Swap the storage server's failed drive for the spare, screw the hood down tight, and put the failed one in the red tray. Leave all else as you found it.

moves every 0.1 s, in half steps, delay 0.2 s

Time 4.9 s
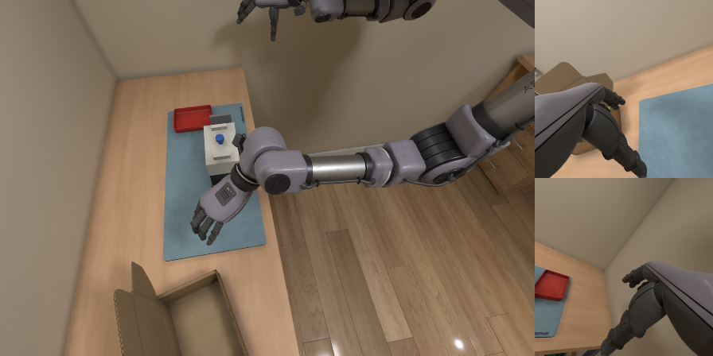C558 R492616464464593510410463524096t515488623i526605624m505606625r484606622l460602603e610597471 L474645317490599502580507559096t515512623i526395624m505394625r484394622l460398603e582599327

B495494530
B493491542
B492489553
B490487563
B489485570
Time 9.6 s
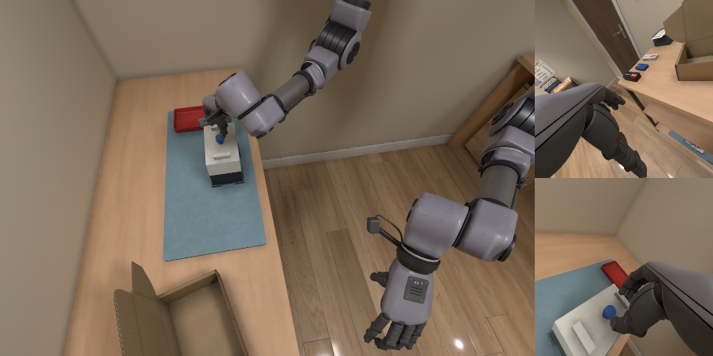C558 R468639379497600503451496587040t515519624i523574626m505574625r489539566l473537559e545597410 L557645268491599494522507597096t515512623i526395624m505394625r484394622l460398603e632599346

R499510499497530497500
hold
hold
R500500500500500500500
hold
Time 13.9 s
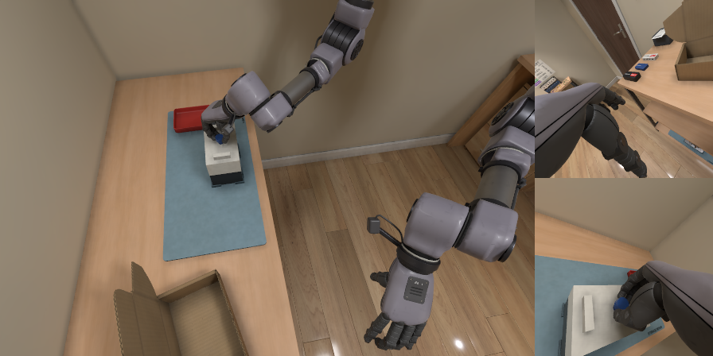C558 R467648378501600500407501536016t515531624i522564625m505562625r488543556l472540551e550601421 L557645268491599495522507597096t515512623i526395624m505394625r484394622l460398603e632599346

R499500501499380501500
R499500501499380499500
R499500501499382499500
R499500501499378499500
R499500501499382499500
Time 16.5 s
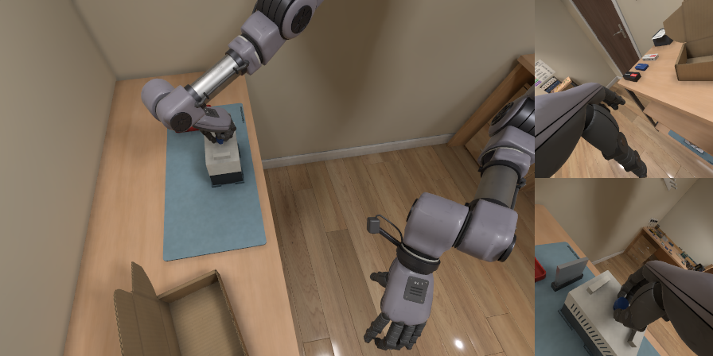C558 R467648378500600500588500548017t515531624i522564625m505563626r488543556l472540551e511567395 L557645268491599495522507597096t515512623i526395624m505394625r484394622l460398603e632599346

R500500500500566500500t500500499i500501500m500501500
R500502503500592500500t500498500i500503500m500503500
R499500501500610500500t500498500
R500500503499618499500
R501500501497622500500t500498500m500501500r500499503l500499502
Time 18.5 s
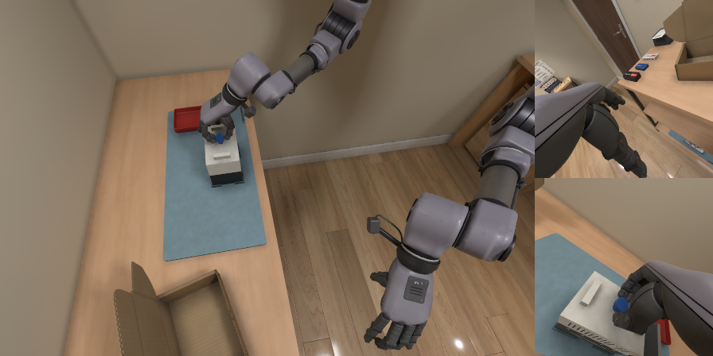C558 R467648378501600499400501497026t515526624i522568625m505567626r489540566l473538559e552603435 L557645268491599494522507597096t515512623i526395624m505394625r484394622l460398603e632599346

R499498499503622500500
R497498500503620500500
R500498500501620499500
R499496499501622499500
R497496500501612499500
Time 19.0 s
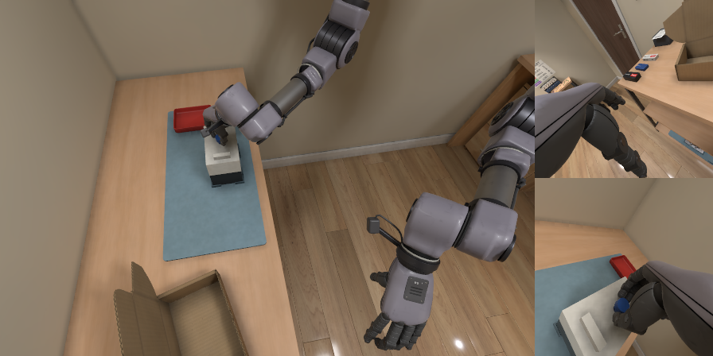C558 R467648378500600499448501586026t515526624i522568625m505567626r489540566l473538559e542596410 L557645268491599494522507597096t515512623i526395624m505394625r484394622l460398603e632599346

R499496501503574497500
R501498501501530499500
R503500500501506499500
hold
hold
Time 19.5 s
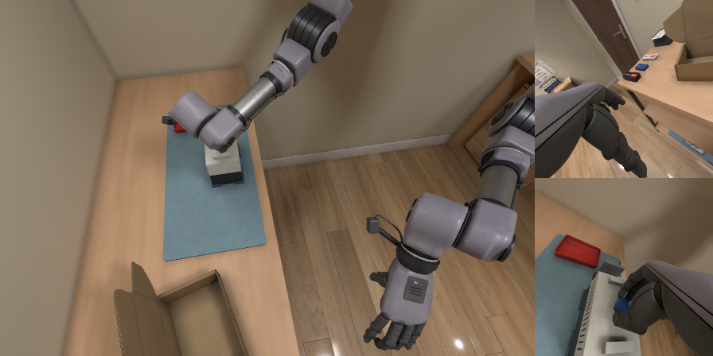C558 R467648378500600500522500598026t515526624i522568625m505567626r489540566l473538559e527583398 L557645268491599494522507597096t515512623i526395624m505394625r484394622l460398603e632599346

hold
hold
Rt500502500i500497500m500496499
Rt500503500i500496500m500494499
R500500500500498500500t500503501i500496500
R500500500500496500500t500503500i500496500m500501500
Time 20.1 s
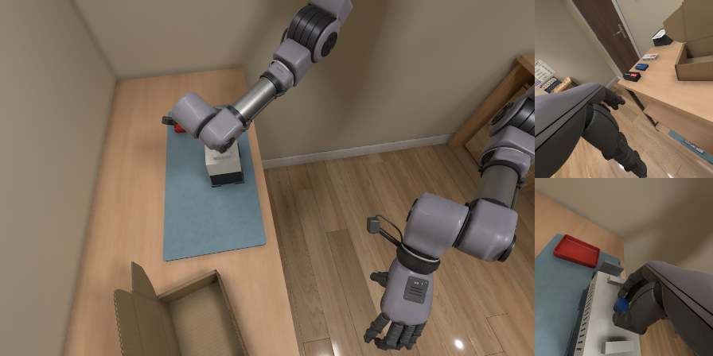C558 R467648378500600500522500598024t515527624i522566625m505566625r489540566l473538559e527583397 L557645268491599495522507597096t515512623i526395624m505394625r484394622l460398603e632599346

R500500500500494500500t500499500i500495500m500501500
R500500500500492500500t500502499i500499499m500498499
R500500500500480500500t501507499i500497499m500495499r500500498l500500499
R501500499500460500500t501509498r500500497l500500497
R501500499499426501500t501507498
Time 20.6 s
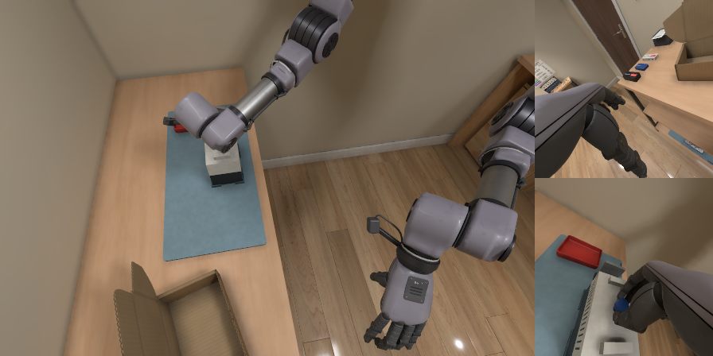C558 R467648378500600500516500599021t515528624i522563625m505564625r489540566l473538559e527584398 L557645268491599495522507597096t515512623i526395624m505394625r484394622l460398603e632599346

R501502499499396501500t500507498i500496498m500496498r500500497
R501502499500382500500t500508498i500495498m500495498r500500497l500500498
R500500500500378500500t499509498i500494498m500495498l500500498
R501500501500376500500t500511497m500494498r500500497l500500498
R501500501499374501500t500513497i500494499l500501498
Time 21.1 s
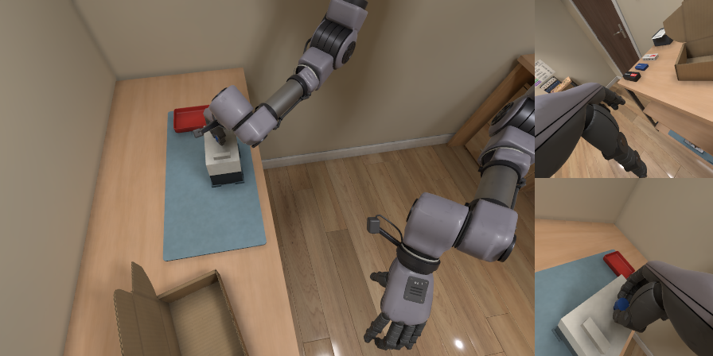C558 R467648378501600500442500581018t516530624i522563625m505563625r489540561l473538556e542596409 L557645268491599495522507597096t515512623i526395624m505394625r484394622l460398603e632599346

R501500501499376501500r500501497l500501498
R500500503499378501500m500494498l500501498
R500500503499378501500r500501498l500501498
R500500503499378501500
R498500504499376499500
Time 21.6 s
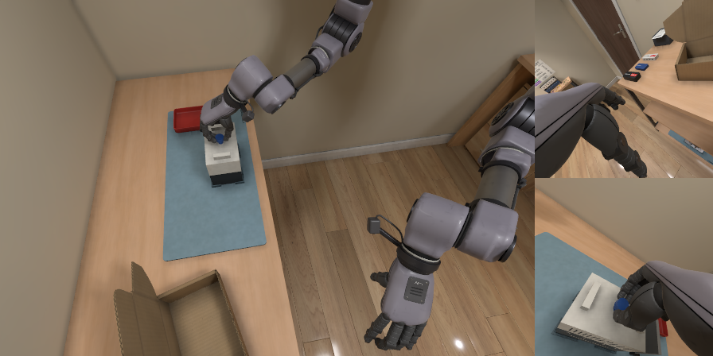C558 R467648378500600501401501485018t515530624i522563625m505563625r488541557l473539552e552603434 L557645268491599495522507597096t515512623i526395624m505394625r484394622l460398603e632599346

R497502503499376499500r500501499l500501499
R497502503499374499500
R497500503499376499500
R497500503500376497500
R496500501500376497500
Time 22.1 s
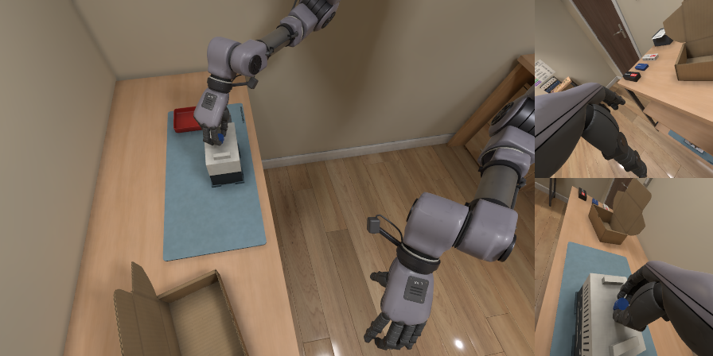C558 R468648378499600501468501405017t516530624i522563625m505563625r488542556l472540551e536597455 L557645268491599495522507597096t515512623i526395624m505394625r484394622l460398603e632599346

R496500501499376496500
R496500501499376496500t498512496i500493498
R496500501500376497500
R496500498501374499500
R497500497501378499500
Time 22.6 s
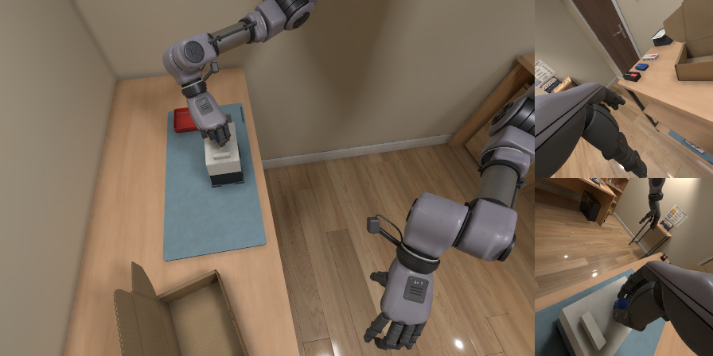C558 R467648379499600500570500428017t516531624i522564625m505563625r488543556l472541551e516588439 L557645268491599494522507597096t515512623i526395624m505394625r484394622l460398603e632599346

R499500499503378500500
R500498497503378500500
R500498497504382499500t499509497m500491497
R500498497504422499500
R501498499503470500500
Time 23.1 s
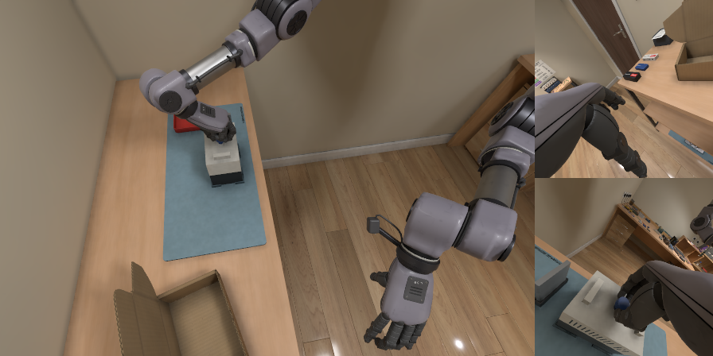C558 R467648378500600498596501528017t515532624i522564625m505564625r488543556l472541551e510573404 L557645268491599494522507597096t515512623i526395624m505394625r484394622l460398603e632599346

R501498499
hold
Rt500508498i500495499m500494498
R501498499501506501500t500503499i500498499m500498499
R501498499500516500500t500499500i500501500m500501500
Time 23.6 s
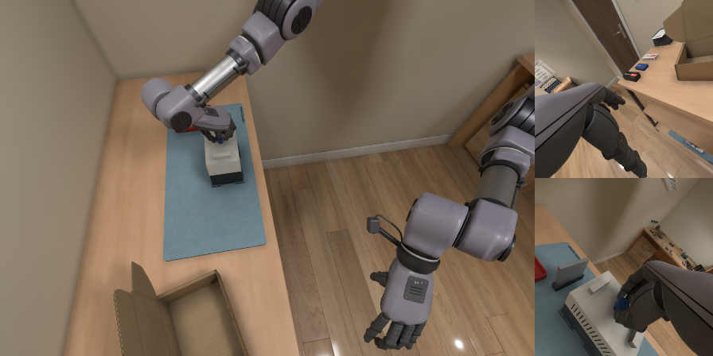C558 R467648378500600500587500549018t514531624i522564625m505563625r488543556l472541551e511568395 L557645268491599495522507597096t515512623i526395624m505394625r484394622l460398603e632599346

R500500500500540500500
R499500499500566500500i500501500m500501500
R499500501500594500500t500499500i500501500m500501500
R501500501499612499500t500498500i500501500m500502500
R501500504499618499500t500499500i500501500
